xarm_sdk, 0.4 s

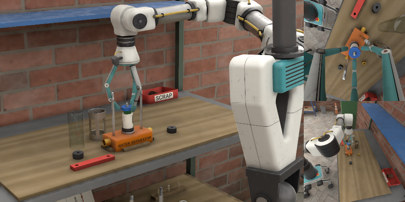R 590 -104 146, 0 0 -100, 98 -22 0, 49, tips 0 -30 199, 27 15 199, -27 16 199. Base. Camera -491 1066 637, 61 -74 -29, -77 -64 -1
arm.set_servo_cartesian([589.8, -104.1, 145.6, -179.8, 0.0, 77.3])
arm.set_gripper_position(236)
arm.move_thumb(0.0, -30.0, 198.6)
arm.move_index(26.7, 15.5, 199.0)
arm.move_middle(-26.9, 15.7, 199.1)
base.move(0.0, 0.0, 0.0)

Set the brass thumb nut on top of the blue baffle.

arm.set_servo_cartesian([590.0, -104.6, 150.5, -179.8, 0.0, 77.3])
arm.set_gripper_position(251)
arm.move_thumb(0.0, -32.5, 199.1)
arm.move_index(27.1, 15.8, 199.0)
arm.move_middle(-27.3, 16.0, 199.1)
base.move(0.1, -0.1, 0.0)
